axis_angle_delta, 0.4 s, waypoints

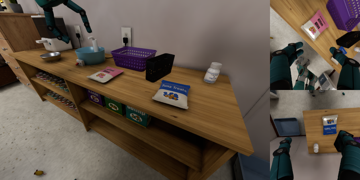R 529 -48 331, 0 0 -100, 0 100 0, 126, tips 0 -75 146, 12 74 147, -12 74 147. L 434 459 232, 35 -9 -93, 67 -67 32, 73, tips 0 50 146, 12 -40 147, -12 -40 147. Camera 168 45 275, 71 42 -56, 51 -86 0

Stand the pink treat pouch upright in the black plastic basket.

right position: 0.0 0.0 0.0
left position: 1.5 0.7 -9.5; rotation: -0.48 -0.34 0.81 22.0; gripper: 4.7; thumb: 0.0 -1.4 0.0; index: 0.0 1.3 0.0; middle: 0.0 1.3 0.0
